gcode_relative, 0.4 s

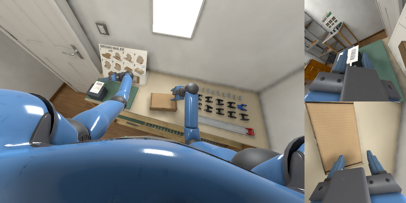R 518 -88 965, 30 34 -89, 93 9 35, 64. L 583 491 968, -13 96 -24, 70 -8 -71, 42. Base. Head 9 63. Camera 93 9 1651, 45 7 -89, 15 -99 0

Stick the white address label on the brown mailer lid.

T2 G91 G1 X-6.1 Y8.1 Z-8.1 A-0.1 B-0.1 C0.0 S41.5
